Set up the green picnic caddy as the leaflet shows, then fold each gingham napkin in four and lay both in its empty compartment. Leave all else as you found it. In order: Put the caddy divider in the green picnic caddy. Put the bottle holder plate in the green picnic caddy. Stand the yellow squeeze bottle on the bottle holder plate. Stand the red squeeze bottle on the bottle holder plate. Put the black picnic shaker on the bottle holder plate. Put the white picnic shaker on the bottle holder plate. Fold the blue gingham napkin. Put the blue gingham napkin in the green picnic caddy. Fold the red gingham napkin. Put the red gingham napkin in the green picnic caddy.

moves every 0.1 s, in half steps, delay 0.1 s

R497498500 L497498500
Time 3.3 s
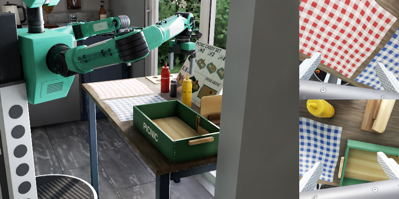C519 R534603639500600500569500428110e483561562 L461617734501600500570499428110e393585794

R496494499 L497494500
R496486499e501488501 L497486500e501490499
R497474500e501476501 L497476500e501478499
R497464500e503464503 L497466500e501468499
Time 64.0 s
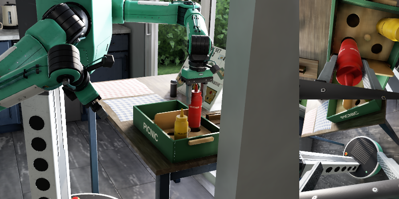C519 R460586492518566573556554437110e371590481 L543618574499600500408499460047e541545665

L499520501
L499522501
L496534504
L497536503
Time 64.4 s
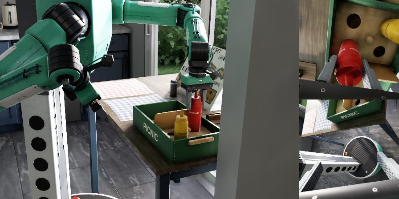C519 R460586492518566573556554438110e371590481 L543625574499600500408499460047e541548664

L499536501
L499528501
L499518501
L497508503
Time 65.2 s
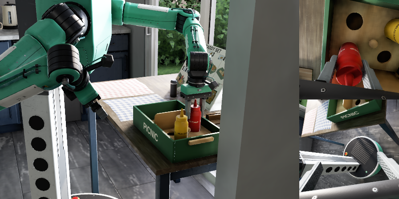C519 R460586492518566573556554438110e371590481 L543631574499600500408500460047e541552664

hold
hold
hold
L497490503
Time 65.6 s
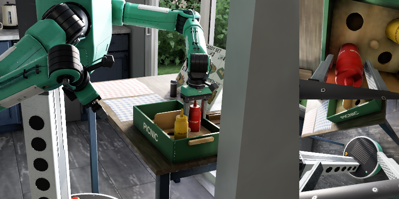C519 R460587492518566573556554438110e371590481 L543632574499600500408499460062e541553664

L497466503
L497436503e504460498
L499410501
L499398507
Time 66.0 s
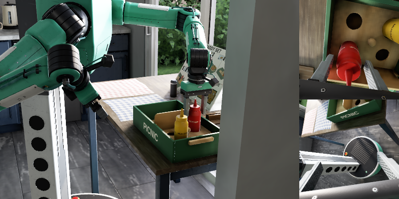C519 R460587492518566573556554438110e371591481 L543621574500600500408500460062e541546665

L494416541
L490446581e500462576
Re500494500 L488468607
L487484614
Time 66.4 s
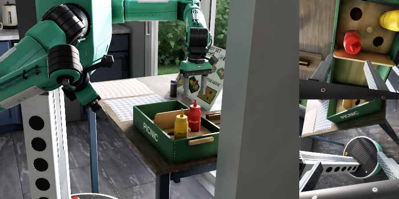C519 R460586492518566573556554438110e371590481 L541607588500600500408500460062e541537680

L487494614
L486502615
L486502615
L486504615
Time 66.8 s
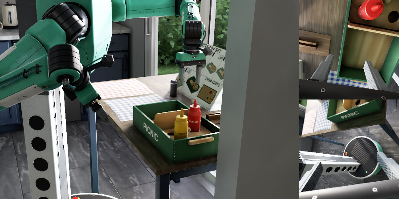C519 R460586492518566573556554438110e371590481 L539607612500600500408500460062e536537704

L486506615
L487508614e450500601
L487510614e443500597
L487512614e434506600
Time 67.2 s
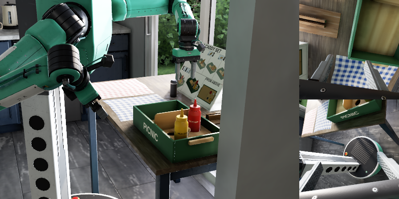C519 R460586492518566573556554438110e371590481 L537609636500600500408500460062e526537727

L487512611e427506599
L486514612e421508590
L486516612e414510586
L487516611e409508580
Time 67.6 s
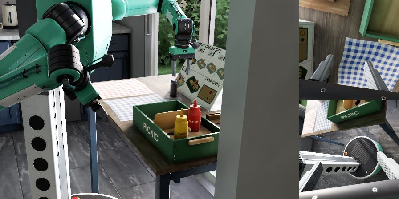C519 R460586493518566573556554438110e371590481 L535612660500600500408500460062e508539747

L487516608499500501500e404508574
L487516608e402510564
L487518611e399510559
L486520612e398510550
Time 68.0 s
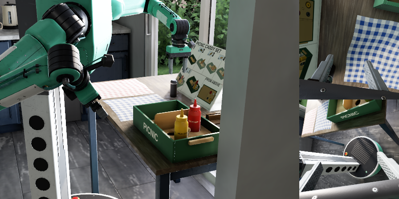C519 R460586493518566573556554438110e371590481 L533616683500600499408500460062e487541762

L487520611
L487522608
L488522601
L489520591
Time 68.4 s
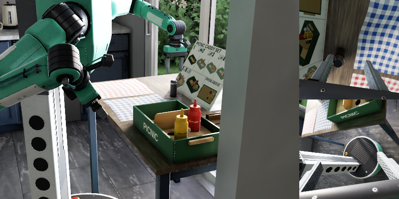C519 R460586493518566573556554438110e371590481 L530621706500600500408500460062e466543769

L493514570
L495508547
L497504524
hold
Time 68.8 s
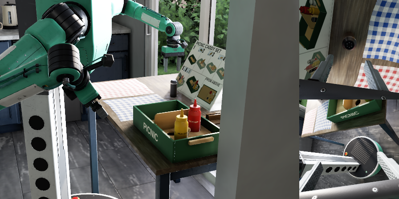C519 R460586493518566573556554438110e371590481 L529623717500600500408500460062e458543771

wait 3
L499498499
hold
L499498499
L499498499
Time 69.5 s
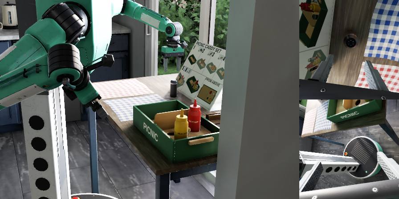C519 R460586493518566573556554438110e371590481 L529623717500600500408500460062e458543771

hold
hold
L505520486
L513544471
L515560470
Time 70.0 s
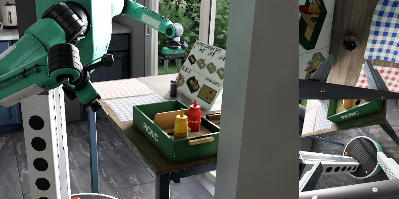C519 R460586493518566573556554437110e371590481 L531628714500600500408500460062e463544770

L509562478
L502554489
L498538496
L496520499
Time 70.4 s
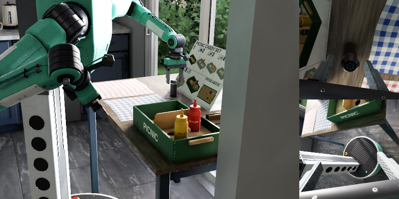C519 R460586493518566573556554438110e371590481 L532640711500600500408500460062e471546768

hold
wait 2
L499498501500500500460
L499498501500500500460
L499498501500500500460
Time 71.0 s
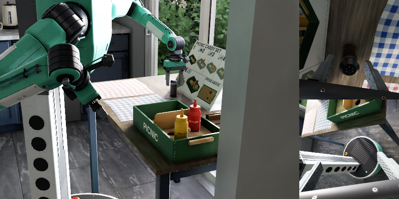C519 R460586493518566573556554438110e371590481 L532640711500600500408500460051e471546768

L499500499500500500460
hold
hold
L498484496
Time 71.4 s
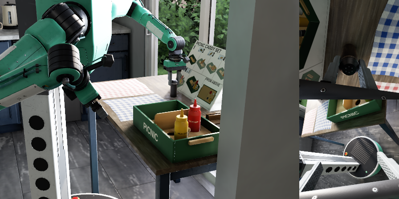C519 R460586493518566573556554438110e371590481 L532640711500600500408500460035e471546768

L500458489499500499500
L499438469e501486501
L498428441e525484493
L500430418
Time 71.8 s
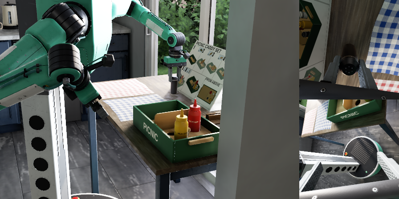C519 R460586493518566573556554437110e371590481 L532631706500600500408500460035e472544768

L500438407
L499444404
L498448402
L497452401500500500500e585480456
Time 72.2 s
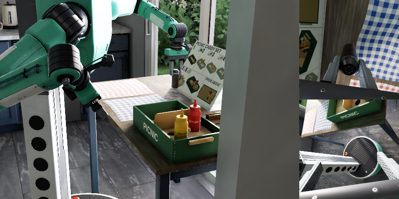C519 R460586493518566573556554438110e371590481 L532617684500600500408500460035e486542762

L496456398e590474447
L498460397
L496462395
L496464395500500500500
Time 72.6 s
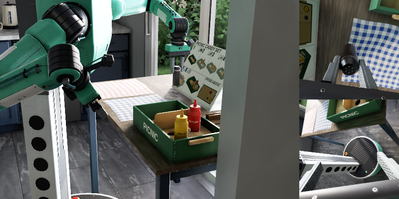C519 R460586493518566573556554437110e371590481 L532609661500600500408500460035e506537749

L495468397
L496472395e580480408
L495474394e575482405
L493474393e567480401
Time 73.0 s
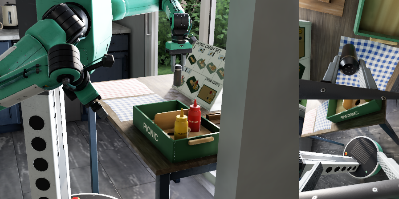C519 R460586493517566573556554438110e371590481 L531603639500600500408500460035e523533730

L492478394
L493482393
L493484393
L491488393
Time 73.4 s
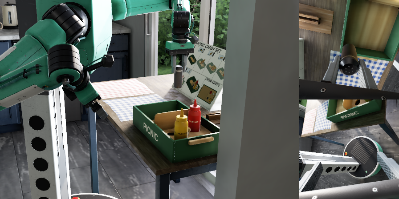C519 R460586492518566573556554438110e371590481 L530599618500600500408500460035e535531707

L491490393499500499500e531490384
L489496391
L488500393
L486508394
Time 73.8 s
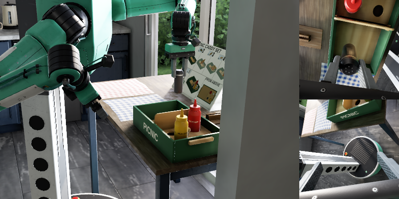C519 R460586492518566573556554438110e371590481 L528598594500600500408500460035e540530683

L485514396499500499500
L482522402e501514397
L480532416
L481536436
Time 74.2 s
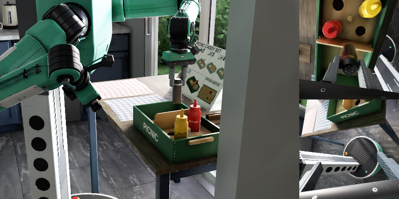C519 R460586492517566573556554438110e371589481 L524602572500600500408500460035e541534661

L483534460499500499500
L489522479
L496508496
hold
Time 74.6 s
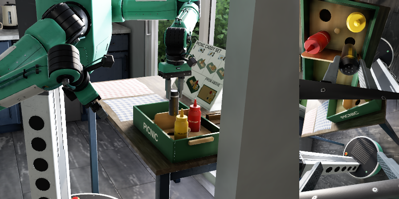C519 R460586492518566573556554438110e371589482 L522608564500600500408500460035e540537654

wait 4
L497498503
hold
hold
hold
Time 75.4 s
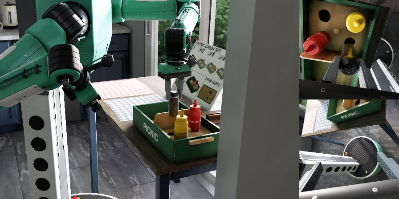C519 R460586492518566573556554438110e371589482 L521608564500600500408500460035e540538654

L494524503
L490550505
L493564504e498534490
L497562503e497530486
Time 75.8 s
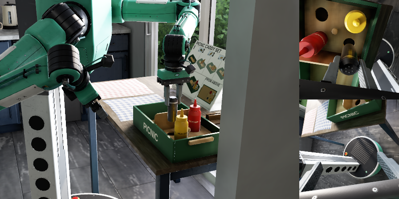C519 R460586492518566573556554438110e371590481 L521617564500600500408500460035e540542653

L497550503
L497536503
L497526503
L499522501
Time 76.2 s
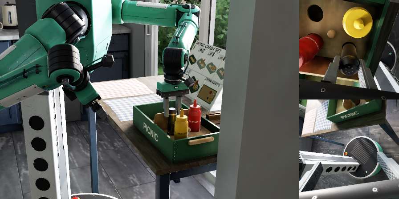C519 R460586492518566573556554438110e371589482 L520627564500600500408500460035e539547652

L499526501
L497532503
L497534503
L499534501
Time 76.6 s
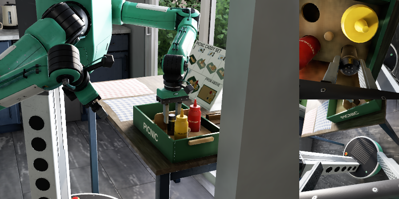C519 R460586492518566573556554438110e371589482 L520635564500600500408500460035e539552652

L499530501
L497522503
L497510503
hold
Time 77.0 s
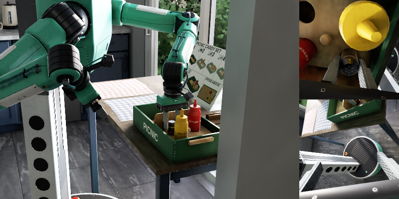C519 R460586493518566573556554438110e371589482 L520638565500600500408500460035e538555651

hold
L499504501501500499527
hold
hold
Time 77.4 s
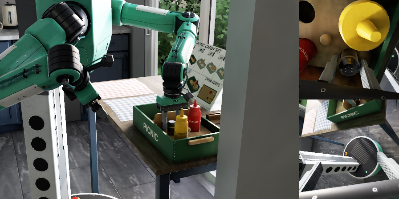C519 R460587492518566573556554438110e371589482 L521639564501600500408501460062e538555651

hold
L497492503
L499468504e504478504
L500442506499498501500e506462505
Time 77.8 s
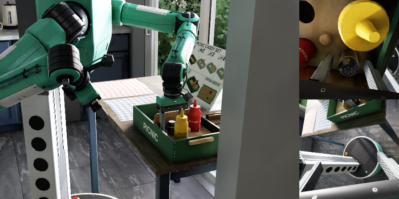C519 R460586492518566573556554438110e371590481 L520637565501600500408501460062e539553651

L503434517499488501500
L507442531500474500500
L511454541500466500500
L516462545499464499500
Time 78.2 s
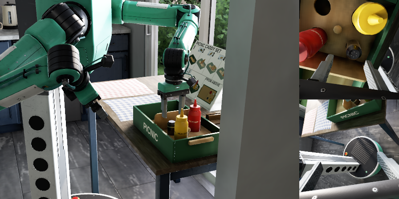C519 R460586493518566573556554438110e371590482 L523623571500600500418500443062e540546658

L520466546499462499500
L521470547500462500500
L527474547500462500500
L530478547500460500500
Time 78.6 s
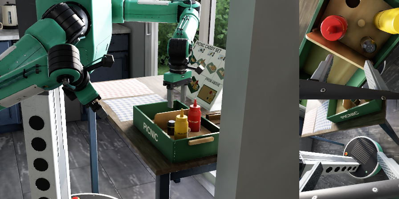C519 R460586492518566573556554438110e371590482 L528618581501600499437500422062e542542669

Re500500497 L531480546500460500500e500482544
L533484544501462499500
L538486544500462497500
L540488542499464499500
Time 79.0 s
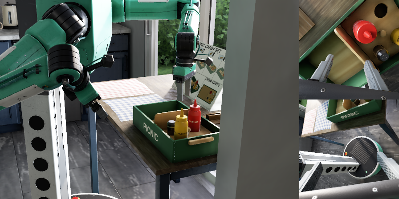C519 R460586492518566573556554438110e371590481 L535615589502600499459500409062e541539679

L540492542500462500500
L541494541501462499500
L542496540500462497500
L544498538500462497500
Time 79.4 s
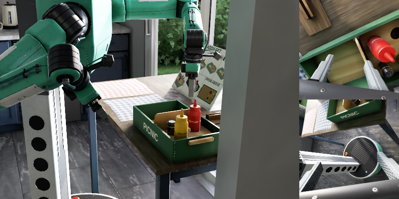C519 R460586492518566573556554438110e371590481 L545614597503600500486500401062e540539688

L544500538500462500500
L545500537500462500500e495494523
L545502537501462499500e495494523
L547502535500462497500
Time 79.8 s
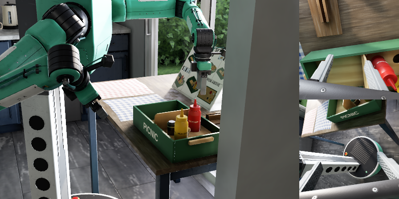C519 R460586492518566573556554438110e371590481 L554614604503600500514500401062e539538694

L548502537500462497500
L547504535501462499500
L547506535501462499500
L548506534500462497500
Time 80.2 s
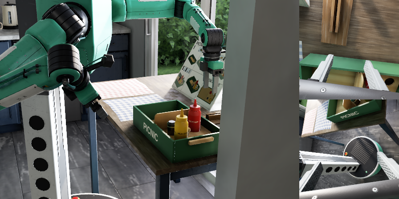C519 R460586492518566573556554438110e371590481 L565615612503600502542500409062e538540698

L548506534500462497500
L546506532501462499500e499504504
L546508532501462499500e500500500
L546506532500462497500
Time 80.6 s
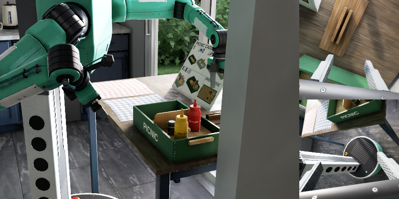C519 R460586492518566573556554438110e371590481 L577617619503600503568500427062e538541699

L548506534500462497500
L548508534500462500500
L546508532500464500500
L546508532501462499500
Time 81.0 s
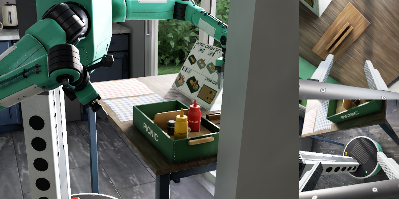C519 R460586492518566573556554438110e371590481 L588619626502600504586500449062e538543700

L546506532501462499500
L546506532501462499500
L548506534501462499500e502506489
L547506535501462499500e505500483
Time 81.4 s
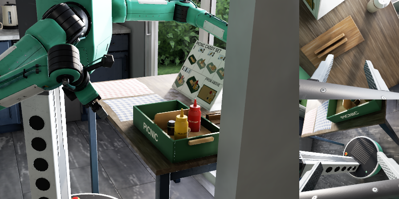C519 R460586492518566573556554437110e371590481 L597621631501600505596501472062e538545698

L546504532501462499500e504506481
Re503498500 L546504532500462497500e504510481
L544508535501462499500
L547504535501462499500
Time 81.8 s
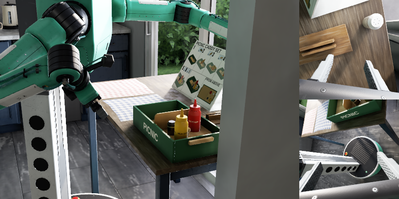C519 R460586492518566573556554438110e371590482 L608623639499600506600501504062e539546695

L546500532501462499500
L544502535501462499500
L541500535501466499500
L536500531501470499500
